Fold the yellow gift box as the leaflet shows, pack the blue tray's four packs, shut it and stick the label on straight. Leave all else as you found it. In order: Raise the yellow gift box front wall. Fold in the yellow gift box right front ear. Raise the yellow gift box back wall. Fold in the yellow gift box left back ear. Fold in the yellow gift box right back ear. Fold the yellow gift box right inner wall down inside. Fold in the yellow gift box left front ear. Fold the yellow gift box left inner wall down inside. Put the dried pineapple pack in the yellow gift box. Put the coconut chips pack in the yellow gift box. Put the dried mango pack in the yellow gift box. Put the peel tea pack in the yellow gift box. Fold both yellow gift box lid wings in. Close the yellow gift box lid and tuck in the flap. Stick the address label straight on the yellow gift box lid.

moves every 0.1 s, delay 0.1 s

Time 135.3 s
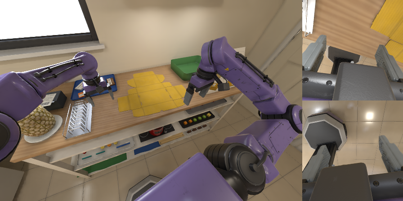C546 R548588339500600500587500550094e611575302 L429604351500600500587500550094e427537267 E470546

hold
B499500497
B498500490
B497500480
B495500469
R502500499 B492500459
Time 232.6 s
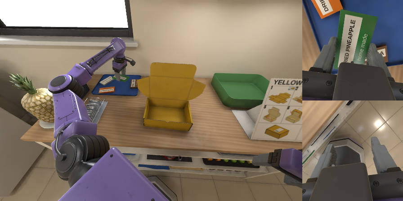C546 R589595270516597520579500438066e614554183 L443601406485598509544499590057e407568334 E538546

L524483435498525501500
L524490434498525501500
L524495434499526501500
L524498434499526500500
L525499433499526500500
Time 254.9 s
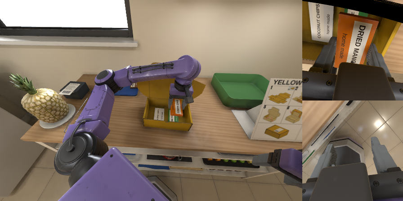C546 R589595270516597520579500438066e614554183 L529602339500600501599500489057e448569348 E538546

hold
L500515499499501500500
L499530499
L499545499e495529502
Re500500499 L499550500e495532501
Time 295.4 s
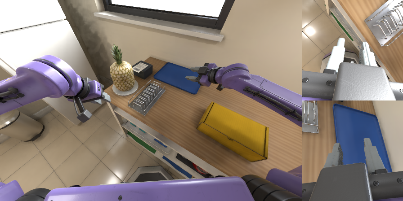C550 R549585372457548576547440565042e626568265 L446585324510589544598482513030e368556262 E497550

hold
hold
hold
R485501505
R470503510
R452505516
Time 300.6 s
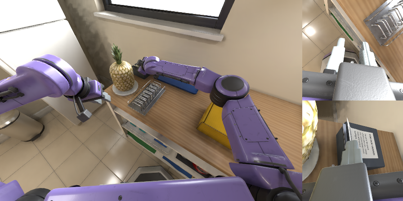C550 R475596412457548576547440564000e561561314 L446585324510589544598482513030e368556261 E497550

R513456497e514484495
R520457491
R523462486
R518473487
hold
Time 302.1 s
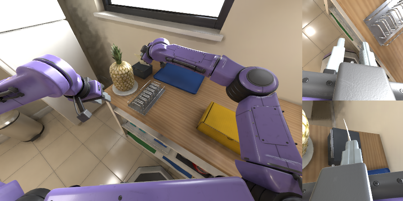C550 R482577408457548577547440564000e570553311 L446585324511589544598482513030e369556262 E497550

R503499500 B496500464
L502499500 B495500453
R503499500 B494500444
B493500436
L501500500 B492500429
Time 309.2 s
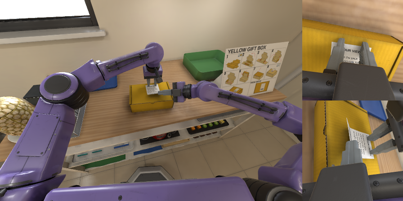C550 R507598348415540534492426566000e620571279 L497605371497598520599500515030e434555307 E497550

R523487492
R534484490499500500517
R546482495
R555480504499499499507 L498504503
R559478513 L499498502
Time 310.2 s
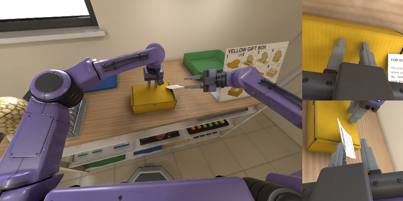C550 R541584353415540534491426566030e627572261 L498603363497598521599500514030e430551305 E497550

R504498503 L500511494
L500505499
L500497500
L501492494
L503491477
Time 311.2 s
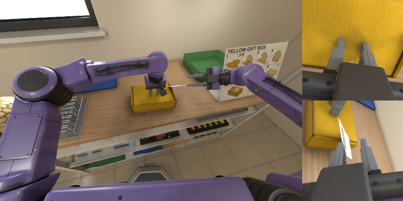C550 R542583354415540534491426566030e627572261 L500605352497598521599500515030e426549304 E497550

L500484500e500493497
L494469499e497487494
L479459496e483481489
L460460491e465482485
L444468488e450486481
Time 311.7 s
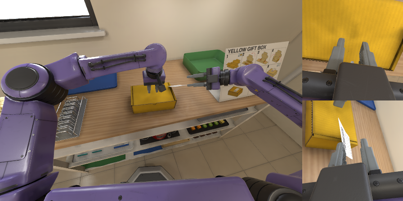C550 R542584354415540534491426566030e627572261 L494595351497598521599500514030e421544301 E497550

L434476486e442492477
L429481485e440497473
L430483485e442500470
L434485486e449502470
L445487488e459503473
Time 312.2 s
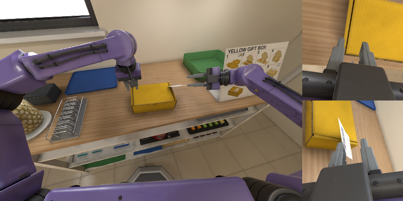C550 R542584354415540534491426566030e627572261 L468586345498598521599499514030e397542290 E497550

L463492492
hold
hold
hold
hold
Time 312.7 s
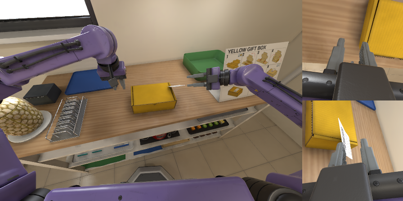C550 R542584354415540534491426566030e627572261 L458584343498598520599499514030e391543286 E497550

hold
hold
R492496499507500501500 L506499502499500498500
R484492497513500502500 L513497505497500496500
R474490495516500502500 L521496507495501493500
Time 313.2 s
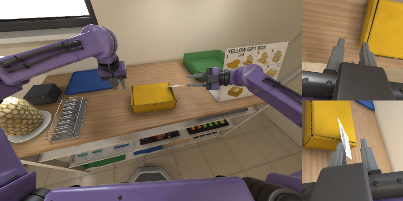C550 R540583353415538536492422562030e627572261 L460584344499598519599498515030e392543286 E497550

R469491493514500502500 L527495509494501491500
R465494493510500502500 L530495510494501490500e518504516
R464497492 L531494511493501490500e520505517
R463498492504500501500 L531494511493501490500e520506516
R462498492 L531494511493501490500
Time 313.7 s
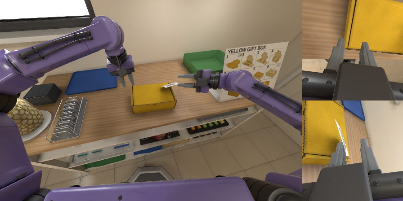C550 R526580351414530541494414551030e626572264 L472582348512599510598487514030e400544293 E497550

R463498492503500500500 L528495510494501490500
R465499492e494497518 L523496508496500492500
R476499494 L515497505498500495500
R487499496501500501500 L507498502499500497500
hold
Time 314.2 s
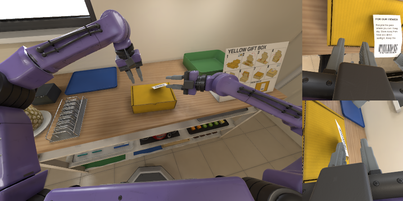C550 R514580348414529542494413548030e624570270 L480580351521598503597478514030e406544296 E497550

hold
R500500500
hold
hold
R495504505499503500500 L500500500
R491508509498506499500
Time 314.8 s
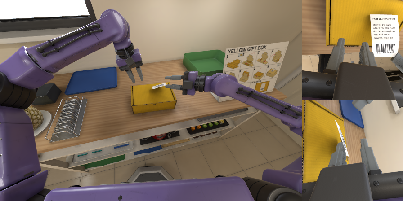C550 R514580348414529542494412548030e624570270 L480580351522597503596478514030e405545296 E497550

R490513509497507499500
R492516504496506499500 L502502502500500501500
R496518499496504500500 L512508511503500505500
R499518495496502500500 L525516521506499509500
R501518494495501500500 L536526532509499513500e552503519
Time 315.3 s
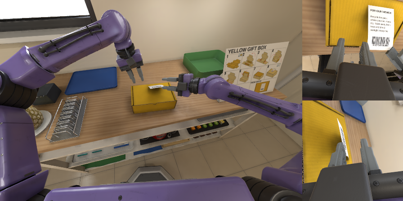C550 R511585350418531547497415552030e623568273 L482581353520598505597480514030e410544298 E497550

R502518495494500500500 L541534538511498516500e563508520
R502518495494500500500 L539538537511498516500e563513517
R501518495494500499500 L533537532511499514500
R501517495494500499500 L522527521508499509500
R500516495494500499500
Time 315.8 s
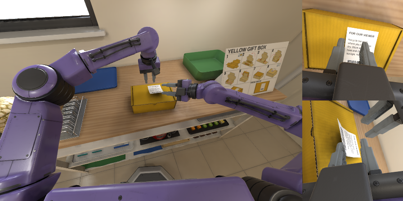C550 R511593348418535545498419559030e623570273 L497595366499598518599498515030e433548304 E497550

R499512496
hold
L500500500
R500501499499499500500
hold
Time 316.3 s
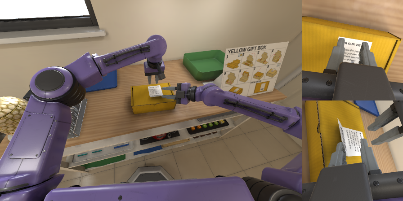C550 R511596347418538543497422562030e623570273 L499597368497598520599500515030e435549305 E497550

hold
hold
hold
L502509501
L504517501
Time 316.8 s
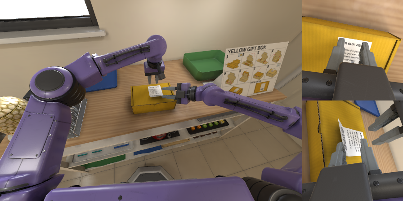C550 R511597347418538543497422563030e623570273 L499597368497598521599500515030e435549305 E497550

L504523501
L504522501
L502518500
L501514500e499508503
L500509500
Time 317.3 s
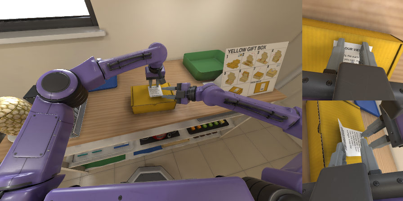C550 R511597347418538543497422563030e623570273 L500605368497598521599500515030e435552306 E497550

hold
hold
L500507500
L500501500
L500495497
L501493481
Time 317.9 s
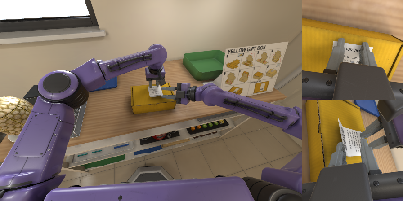C550 R511597347418538543497422563030e623570273 L500605369497598521599500515030e435552306 E497550

L501493466e481486495
L500499467
L500506480
L500511493
L500512499
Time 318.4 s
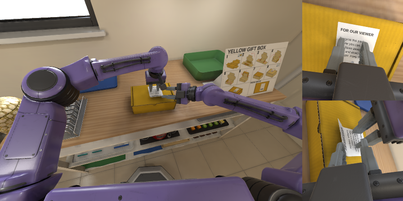C550 R511597347418538543497422563030e623570273 L500605359497598521599500515030e430549305 E497550

L500509500
hold
hold
L499509500
hold
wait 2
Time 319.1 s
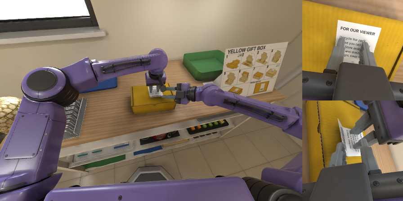C550 R511597347418538543497422562030e623570273 L500605359497598521599500515030e430549305 E497550

R501500499
R503499497
R504498495
R506497494
R507497493
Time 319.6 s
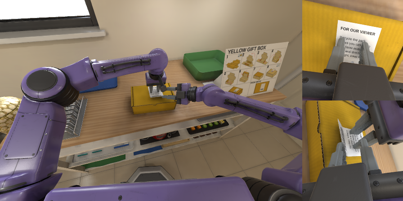C550 R512597346418537543497422562030e624570272 L501605358497598520599500515029e430549305 E497550

R500500502500500500500 L500500501500500500500
hold
hold
L500500501
hold
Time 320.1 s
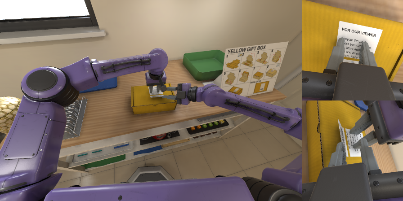C550 R512596346418537543497422562030e623570272 L501605358497598520599500515030e430549304 E497550

hold
R500501501499501500500 L500505500
R500500500500500499500 L500509500
R500500499506497496500 L500510500
R500499497512494493500
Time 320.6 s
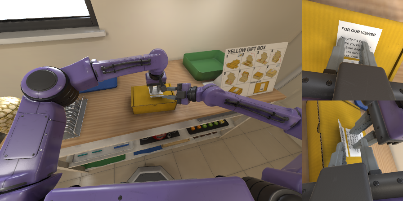C550 R512597347418538543495421562030e623570273 L501605359497598521599499515030e430549305 E497550

R499499496517492491500
R499498496519491490500
R499498496520491490500
R500498496520491490500
R500498496520491490500
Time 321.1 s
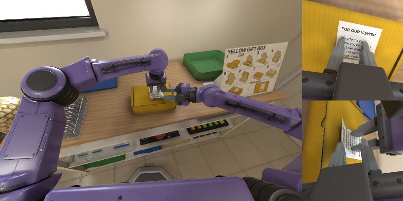C550 R511597345418538543478410538030e624570272 L501605359498598521599499515030e430549305 E497550

R500499496520490490500
R501499496521490490500
R501499496521490490500
R502499496521491490500
R503499496520491490500
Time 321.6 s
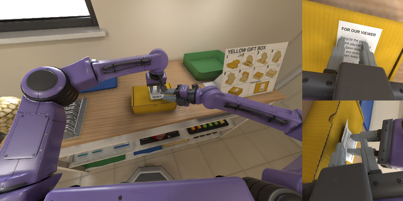C550 R510597343418538542461408508030e624571272 L501605359498598521599499515030e430549305 E497550

R503499496521491490500
R503499497520491490500 L499510501
R503499499515494492500
R503498500
hold
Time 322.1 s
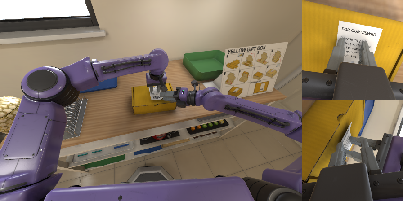C550 R510598341418538542451414483030e624571271 L501605358498598520599499515030e430549305 E497550

hold
hold
R504497500 L498511502
R505497498 L498512503
R506496496
R506496495
